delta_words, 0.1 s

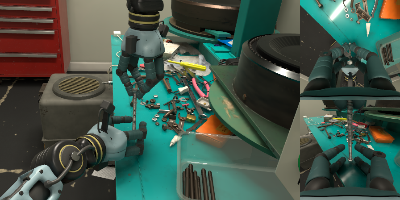R -15 364 537, 51 22 83, 85 0 -53, 20, tips 19 -19 131, 19 18 131, -19 19 131, -19 -19 131. L -4 266 553, 0 100 0, 84 0 -55, 0, tips 19 5 131, 19 -8 131, -19 -11 131, -19 10 131. Camera 398, 3 47 88, 100 -6 0

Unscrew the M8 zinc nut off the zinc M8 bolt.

R right 0 ccw 3 open 1t500500500i500500500m500500500r500501500 L right 7 near 9 cw 39 open 1t500499499i500504498m500506498r500495498
